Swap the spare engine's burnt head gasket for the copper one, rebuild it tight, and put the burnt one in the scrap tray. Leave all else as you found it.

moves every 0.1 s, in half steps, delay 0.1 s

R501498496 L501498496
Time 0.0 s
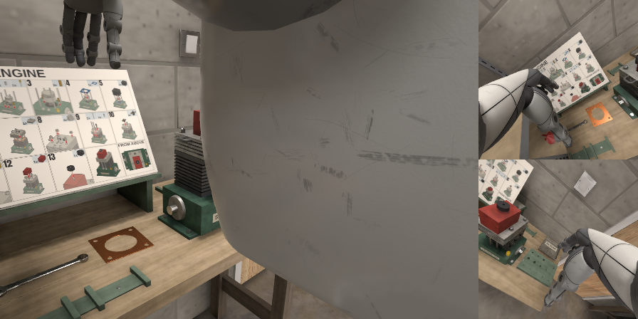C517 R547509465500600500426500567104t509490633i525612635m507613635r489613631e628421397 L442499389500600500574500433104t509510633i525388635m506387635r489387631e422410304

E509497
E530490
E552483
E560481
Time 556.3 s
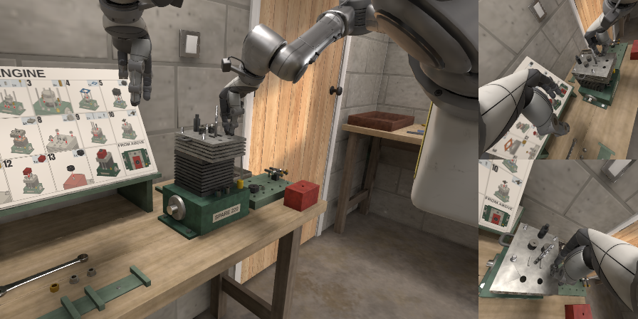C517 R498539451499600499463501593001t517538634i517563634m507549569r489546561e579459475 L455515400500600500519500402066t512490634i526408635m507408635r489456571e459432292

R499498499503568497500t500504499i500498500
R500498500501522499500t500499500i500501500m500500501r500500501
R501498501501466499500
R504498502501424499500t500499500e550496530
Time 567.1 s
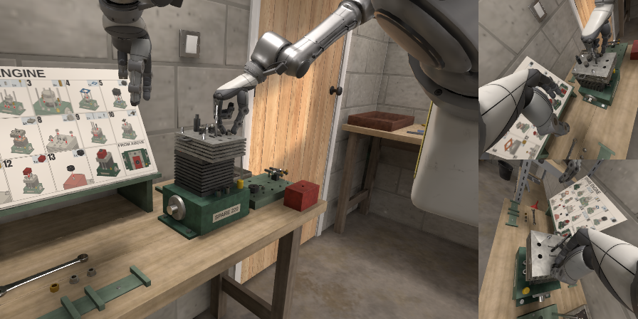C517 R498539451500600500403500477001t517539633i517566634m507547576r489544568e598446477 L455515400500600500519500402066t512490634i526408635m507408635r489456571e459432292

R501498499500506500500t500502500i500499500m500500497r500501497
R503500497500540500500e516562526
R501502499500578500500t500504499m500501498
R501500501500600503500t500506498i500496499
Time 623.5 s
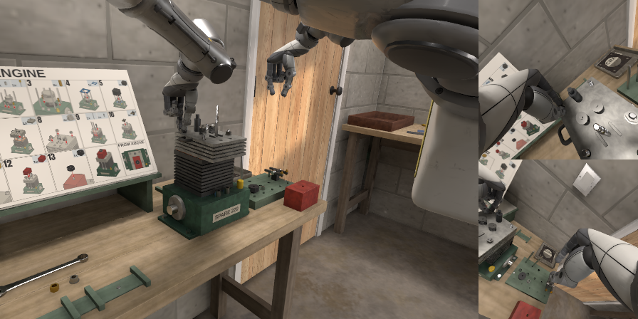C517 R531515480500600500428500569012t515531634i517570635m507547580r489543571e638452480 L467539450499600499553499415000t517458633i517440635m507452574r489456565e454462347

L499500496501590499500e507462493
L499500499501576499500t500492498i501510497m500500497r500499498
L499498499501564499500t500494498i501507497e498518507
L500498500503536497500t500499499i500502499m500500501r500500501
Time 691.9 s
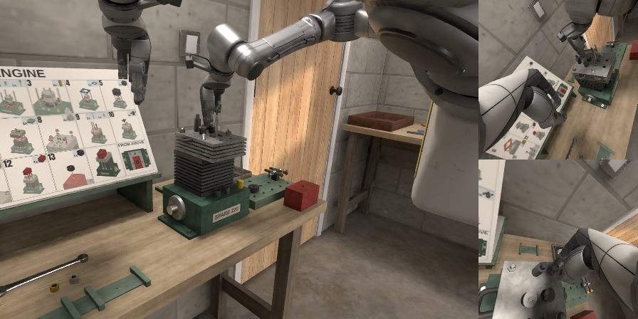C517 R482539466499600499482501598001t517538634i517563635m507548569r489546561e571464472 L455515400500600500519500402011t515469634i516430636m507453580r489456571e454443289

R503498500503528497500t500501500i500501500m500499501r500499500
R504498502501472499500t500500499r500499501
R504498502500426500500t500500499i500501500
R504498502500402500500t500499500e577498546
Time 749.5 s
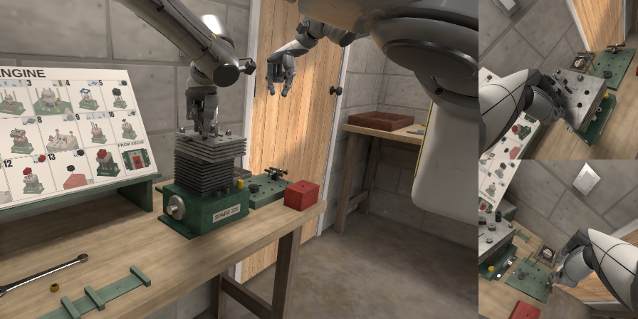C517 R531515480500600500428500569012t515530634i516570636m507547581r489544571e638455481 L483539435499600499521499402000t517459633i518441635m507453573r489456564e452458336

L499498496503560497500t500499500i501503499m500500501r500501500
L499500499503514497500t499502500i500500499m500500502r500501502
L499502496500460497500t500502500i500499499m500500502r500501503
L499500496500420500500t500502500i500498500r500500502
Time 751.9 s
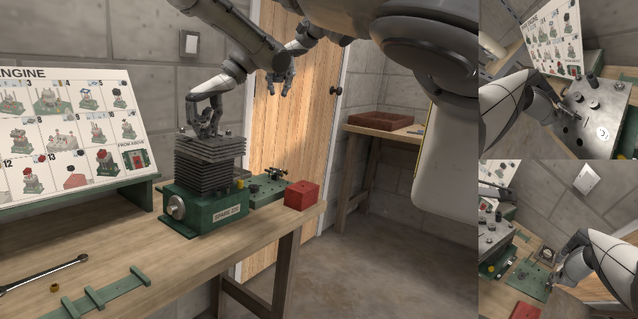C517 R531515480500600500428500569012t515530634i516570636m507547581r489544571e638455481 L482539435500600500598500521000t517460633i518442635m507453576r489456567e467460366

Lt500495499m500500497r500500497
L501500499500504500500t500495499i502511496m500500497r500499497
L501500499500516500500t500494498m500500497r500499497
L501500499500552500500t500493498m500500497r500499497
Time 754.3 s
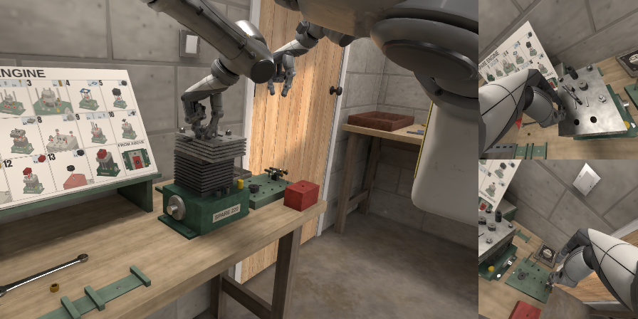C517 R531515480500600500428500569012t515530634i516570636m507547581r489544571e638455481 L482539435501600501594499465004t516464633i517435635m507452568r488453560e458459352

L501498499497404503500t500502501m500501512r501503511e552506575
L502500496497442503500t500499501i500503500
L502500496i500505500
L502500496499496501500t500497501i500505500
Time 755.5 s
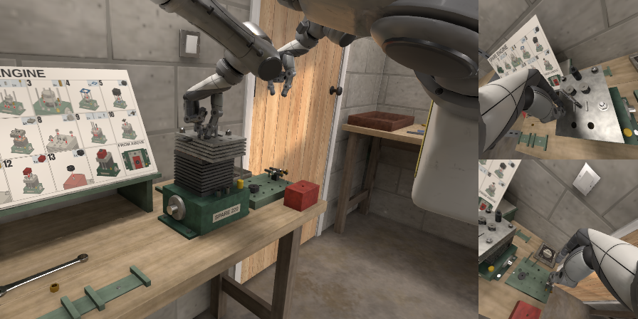C517 R531515480500600500428500569012t515530634i516570636m507547581r489544571e638455481 L482539436500600499592500461000t517460634i518442636m507452579r489456570e461459357

L499500493501606499500t501489496m500500497r500500497
L497502491501606499500t501490497i502514495m500500497r500500497e463504414
L497508491501606499500t500492498m500500497r500500497e474498429
L496510493501604499500t500493498m500500497r500499497e489484453
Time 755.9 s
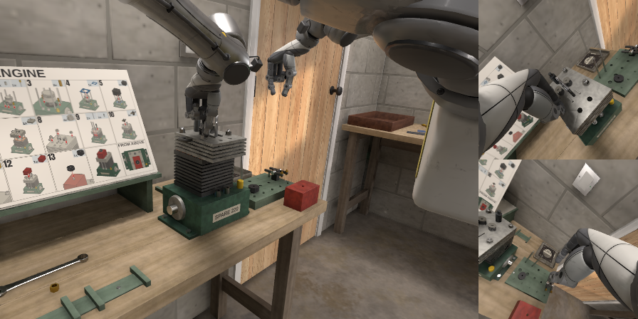C517 R532514480500600500428500569012t515530634i516570636m507547581r489544571e638455481 L483538436499600499539500408000t518455633i518444635m507452574r489456566e452458339

L496510493500598497500t500493498m500500497
L494510494501560499500t500497498i502507497m499500500r499500500
L493510496501514499500t499505500i500497499m500501505r500501505
L493512493499460499500t498510501i498488500m500500507r500501506
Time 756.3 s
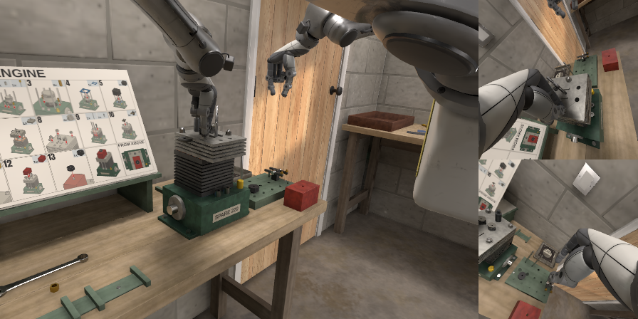C517 R532515480500600500428500569012t515530634i516570636m507547581r489544571e638455481 L483538435500600500485500401000t518456633i518445635m507452572r489456564e452451333

L494510494499418499500t498512502i498487501m500500507r500500506
L494508497500398500500t498511502i498487501m500500503e498544532
L499504499501394501500t499505500i499493500m500500502r500500502e515522560
L504500499500394503500t500501500i499497500
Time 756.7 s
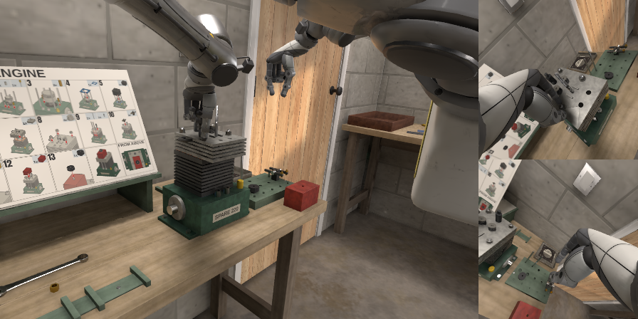C517 R531515480500600500428500569012t515530634i516570636m507547581r489544571e638455481 L482539435501600500541499409010t516468634i517431635m507453580r489456571e451459335

L504498499500394503500t500498500i499498500e539500590
L503500497500394503500t501493499i501505499m500500499r500500499
L501500499499394501500t501489498i502509498m500500496r500500497e554500595
L501498499497394503500t501489497i502511497r500500497
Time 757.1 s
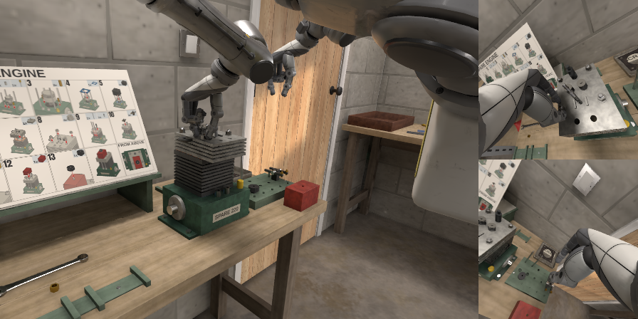C517 R532515480500600500428500569012t515530634i516570636m507547581r489544571e638455481 L482539435501600501593499463006t516464634i517431635m507453580r489456571e457460351

L501498499497398503500t501492497i501507498m500500497r500500497
L501498499497436503500t500493498m500500497r500500497
Lt500494498m500500497r500500497
L499498496499496501500t500494498m500500497r500500497
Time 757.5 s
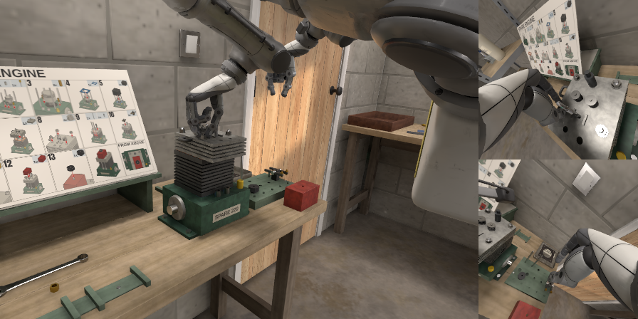C517 R532515480500600500428500569012t515530634i516570636m507547581r489544571e638455481 L482539435500600500598500519000t517460633i518437633m507453575r489456566e466461365

L499498496500496500500t500493498m500500497r500499497
L499498496500498500500t500493498m500500497r500499497
L499500496500508500500t500492498m500500497r500499497
L499500496501544501500t500492498m500500497r500499498e484492477
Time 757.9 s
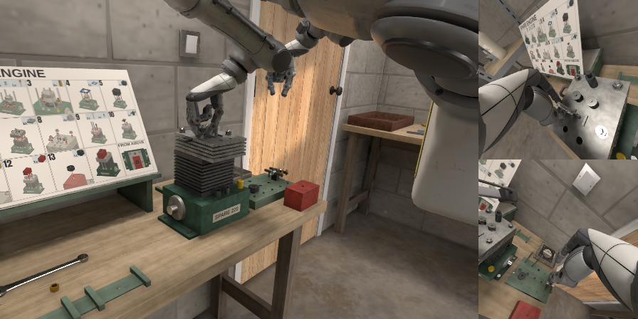C517 R532515480500600500428500569012t515530634i516570636m507547581r489544571e638455481 L482539435500600500598500519000t517461633i518437633m507452571r489455562e467461366

L499500496501582501500t500492498m500499497
L499500496500600500500t500492498r500498499
L497502494500604500500t500492498e450502418
L497502494501606499500t500493498
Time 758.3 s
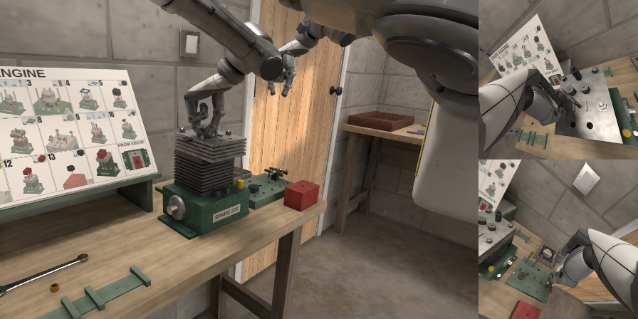C517 R532515480500600500428500569012t515530634i516570636m507547581r489544571e638455481 L483539436500600499593500463000t517461633i518436633m507451568r489453561e461459357

L496502493501606499500t500493497e454508408
L494502494501606499500t500493497e461504413
L494502494501606499500t500493498e474500429
L496502496500608497500t500493498e487482449
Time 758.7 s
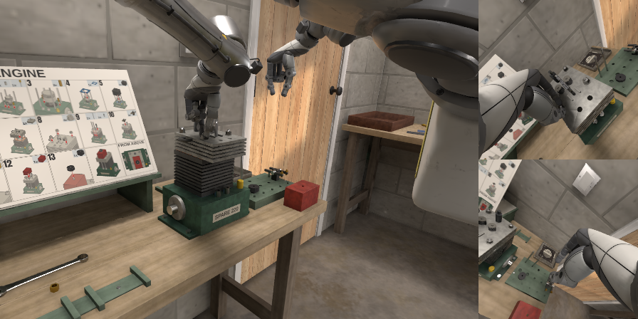C517 R531514480500600500428500569012t515530634i516570636m507547581r489544571e638455481 L483539435499600499541499409001t517460633i517436633m507451568r489453560e452459340

L499502496500602497500t500494499e509448480
L496498498503564497500t500495499
L496496501504514499500t500497499i500504499
L499498499501460499500t500498500i500500501e490530498
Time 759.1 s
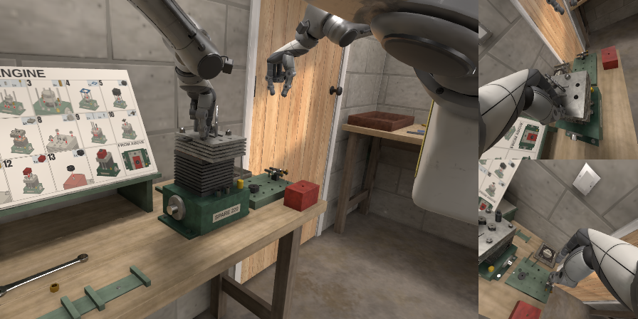C517 R531515480500600500428500569012t515530634i516570636m507547581r489544571e638455481 L482539435499600499485499401000t517460633i518437633m507451568r489453560e453451334

L499500496501424499500t500499500i499498501m500500502r500501501
L499498499503438500500t500499500i500498501m500501503r500502502
Lt500501500m500501504r500502504
L503498500501494501500i500499500m500501504r500501504
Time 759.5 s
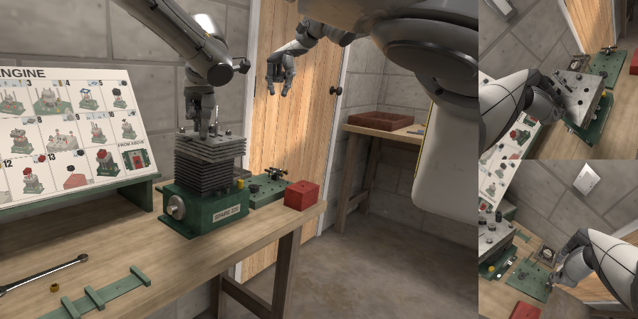C517 R531515480500600500428500569012t515530634i516570636m507547581r489544571e638455481 L482539435500600500524500403003t516462634i517433635m507452570r489455562e451458334

Lm500500504r500501504
L501500499500500500500t499504501i499499501m499500507r500501507
Lt499505501
Lm500500505
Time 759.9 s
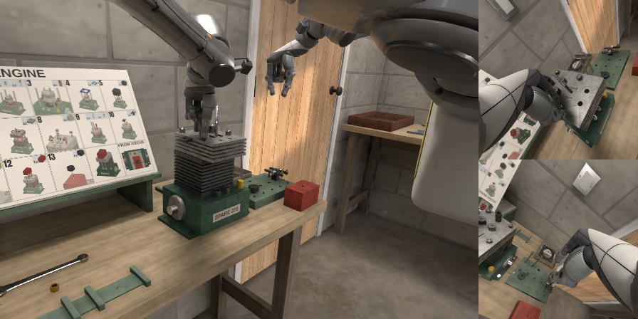C517 R531515480500600500428500569012t515530634i516570636m507547581r489544571e638455481 L482539435500600500525500403006t516465634i517432636m507453577r489456569e451458334

Lt500501500
Lm500500501
L500498497
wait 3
L500498497500490500500
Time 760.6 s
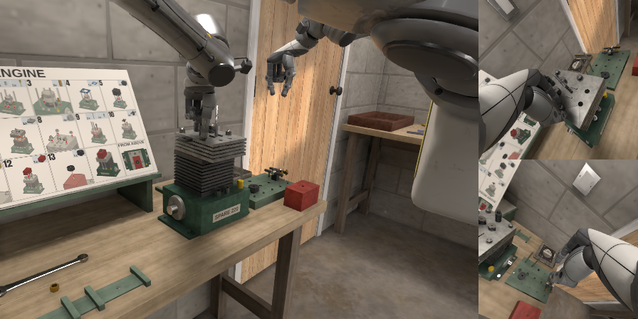C517 R531515480500600500428500569012t515530634i516570636m507547581r489544571e638455481 L482539435500600500525500403009t516467635i516432636m507453580r489456571e451458334

L502498496500480500500
L503500497500484500500
hold
hold
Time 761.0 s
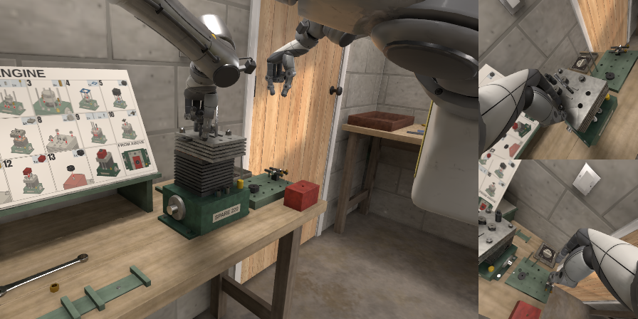C517 R531515480500600500428500569012t515530634i516570636m507547581r489544571e638455481 L482539435500600500534500406008t516467635i516432636m507453580r489456571e451459336

L500498497
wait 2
L500498497500492500500
L500498497500482500500
L500500497500476500500
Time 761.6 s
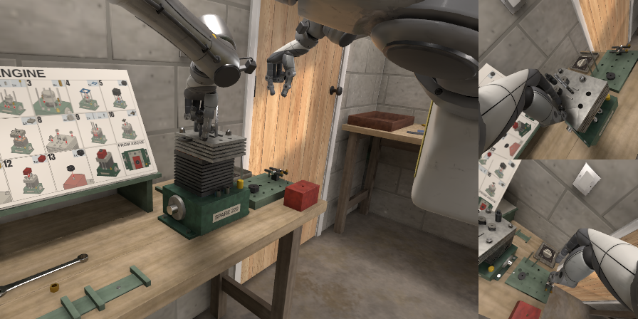C517 R531515480500600500428500569012t515530634i516570636m507547581r489544571e638455481 L482539435500600500536500407008t516467635i516432636m507453580r489456571e451459336

L500500497500474500500
L503500497500474500500
L503500497500474500500
L502500496500452500500e517498542
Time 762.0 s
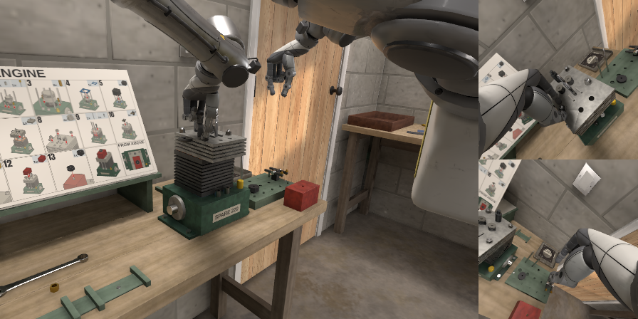C517 R531515480500600500428500569012t515530634i516570636m507547581r489544571e638455481 L482539435500600500553500415008t516467635i516432636m507453580r489456571e452460339

L500500497500422500500
L501500499499402501500e544496588
L503500500499396501500
L504500499499394501500e554504589
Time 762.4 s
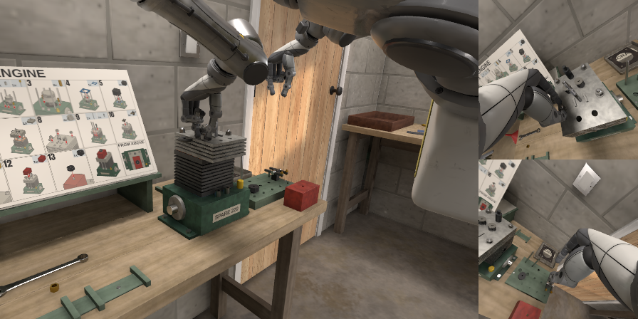C517 R531515480500600500428500569012t515530634i516570636m507547581r489544571e638455481 L482539435501600501587499451008t516467635i516432636m507453580r489456571e457459351

L503500497496396501500t500498500i500502500
L502500496496428501500t501495500i501506500
L501500499499474501500t501494500i501506500
L500500497499496501500t501494500i501507500
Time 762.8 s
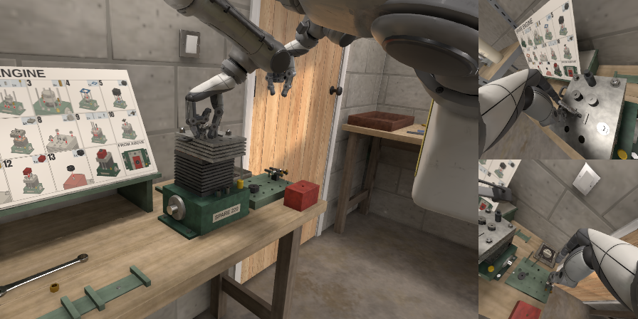C517 R532515480500600500428500569012t515530634i516570636m507547581r489544571e638455481 L482539435501600500599499517005t516465635i517435636m507453580r489456571e466460365

L499500496500496500500t501494500i501507500
L500500497500498500500t501494499i501507499
L500500497500506500500t500497499i500504499
L500500497500536500500t501493498i501508497m500500499r500500499
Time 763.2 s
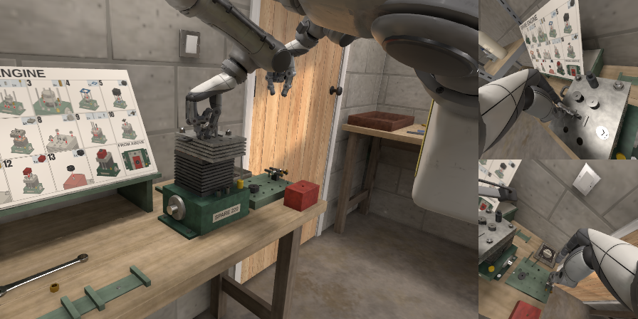C517 R531515480500600500428500569012t515530634i516570636m507547581r489544571e638455481 L482539435500600500598500520000t517460635i518440637m507453580r489456571e467460366

L500500497500574500500t501488496i502514495m500500496r500500497e469494455
L499500496500598500500t502487496i503516495r500500497
L499500496501606499500t501487496m500500497r500500497e451498419
L500502494501606499500t501487496m500500497r500500497
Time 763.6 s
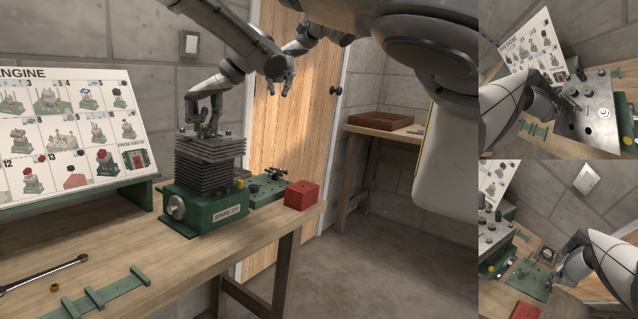C517 R531515480500600500428500569012t515530634i516570636m507547581r489544571e638455481 L482539436500600500597500475000t517459634i517441637m507453577r489456569e461459358

L500502492501606499500t501488496m500500497r500500497
L496502490501606499500t501488496m500500497r500499497e460508411
L492506488500606500500t501490497i501512495m500500497r500499497e471496423
L490508487500606500500t501489497m500500497r500499497e485486443
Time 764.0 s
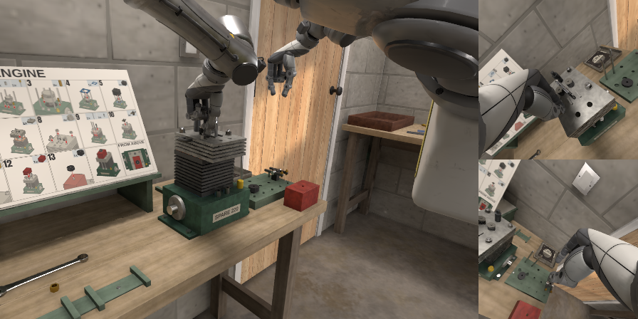C517 R532515480500600500428500569012t515530634i516570636m507547581r489544571e638455481 L484538436500600500552500415000t518455634i519446635m507453573r489456565e453459341

L490510490500604497500t501489497i502513495m500500497r500499497e505456473
L486508494501570499500t500493497i501510496m500500499r500500499e514452498
L484506498503524500500t499504500i500501499m500500505r500501505
L486508497500470500500t498511500i498491499m500500507r500500507
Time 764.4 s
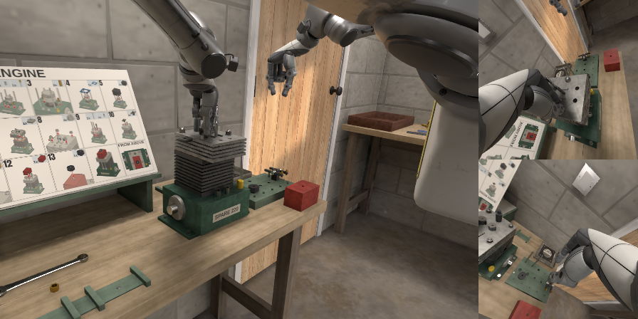C517 R532514480500600500428500569012t515530634i516570636m507547581r489544571e638455481 L484538435500600500487500401000t518453634i519443636m507453570r489455561e453451334

L486508497499426499500t498512501i498488500m500500507r500500507
L486506497500400500500t498513501i497487500m500500506r500501505e495546527
L496500498501394501500i498493500m500500502e513522554
L504498499500394503500t500502500m500500502
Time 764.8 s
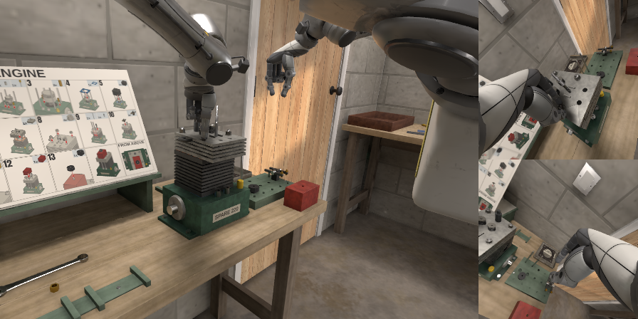C517 R531515480500600500428500569012t515530634i516570636m507547581r489544571e638455481 L482539435501600499528499404007t516466634i517433635m507453579r489456570e451457335

L507498499500394503500t500499500i500501500e540500592
L504500499500394503500t500498500
L501500499499394501500i500503500e554498595
L500498497499394501500
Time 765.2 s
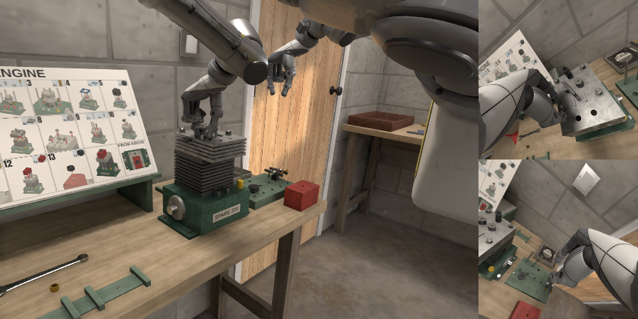C517 R532515480500600500428500569012t515530634i516570636m507547581r489544571e638455481 L482539435501600501587500451010t516468634i516430635m507453581r489456571e457458351

L501498499497396503500t500498500i500501500
L503498497497428503500t501494499i501506499m500500498r500500499
Lt501489497i502510497m500500496r500500497
L500498497499494501500t500492498i501508498r500500497
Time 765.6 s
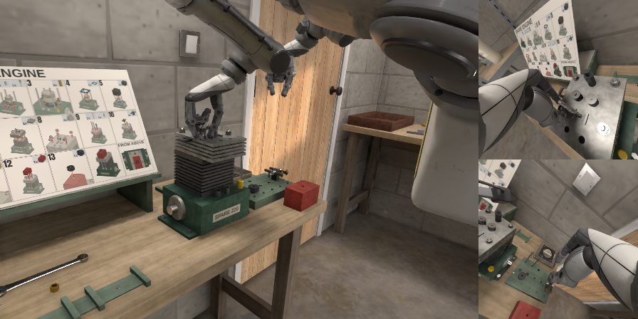C517 R531515480500600500428500569012t515530634i516570636m507547581r489544571e638455481 L482539435500600501599500516006t516465634i517433635m507453580r489456571e467460365

L500498497500496500500t500495499m500500497r500500497
L500498497500498500500t500493498i500505498m500500497r500500497
L500498497500504500500t500492498i501507498m500500497r500500497
L500498497500536500500t500491498i501508498m500500497r500499497e488490481
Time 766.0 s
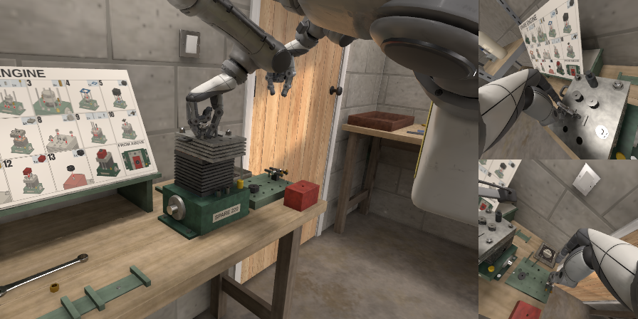C517 R531515480500600500428500569012t515530634i516570636m507547581r489544571e638455481 L482539435500600500598500520001t517462633i517437634m507453575r489456567e467460366

L500498497500574500500t500491498m500500497r500499497
L499498496500598500500t500492498i501507498m500500497r500499497
L499498496501604499500t500491497i501509497m500500497r500499497e448500419
L499500496501606499500t501491497i502510497m500500497
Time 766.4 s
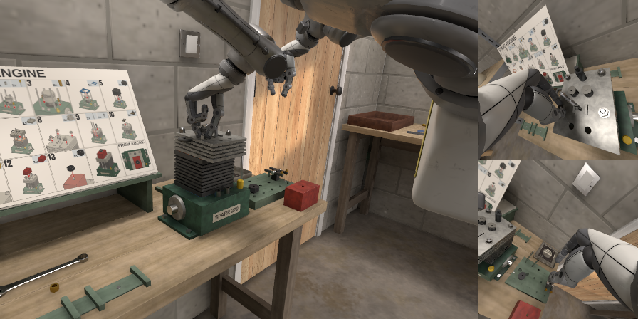C517 R532515480500600500428500569012t515530634i516570636m507547581r489544571e638455481 L482539435500600499597500475000t517461634i517437635m507453572r489455563e462458358

L499502493501606499500t501490497m500499497r500499499e453510410
L496502493501606499500t500491497r500499499
L496502493501606499500t500491497e471504426
L497502494501604499500t500491497e484486446
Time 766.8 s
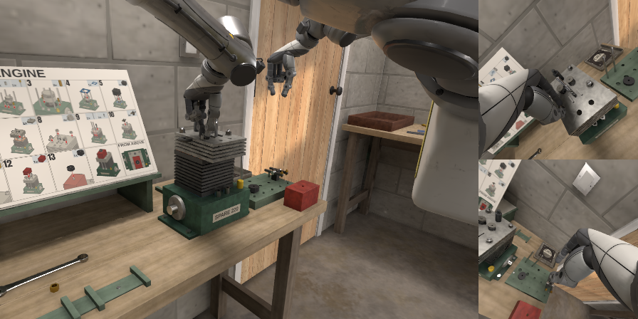C517 R532515480500600500428500569012t515530634i516570636m507547581r489544571e638455481 L483539435499600499552499415000t517461634i518437635m507452568r489454560e453458341

L499504496500602497500t500492498i501510497
L494502497502572496500t500497499i500505498
L493500498504528496500t500503501i500498501m500500501r500500501
L494500497501476499500
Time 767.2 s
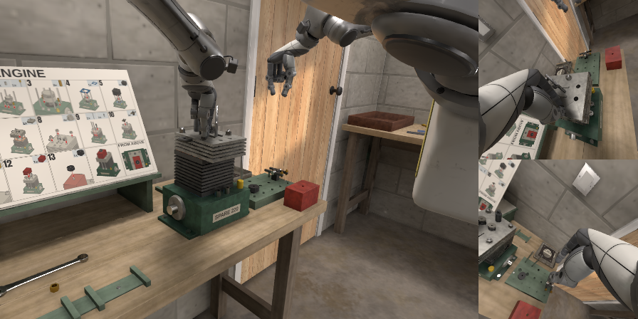C517 R532515480500600500428500569012t515530634i516570636m507547581r489544571e638455481 L483539435499600499487499401000t517459633i517438635m507452568r489454560e453452334

L496502496500430500500t500501500i500498500e489544505
L499500499500402500500t500501500
L501500499501394501500t499503500i499497500m500501501r500501501
L504500499501394501500m500501502r500501502e525508573
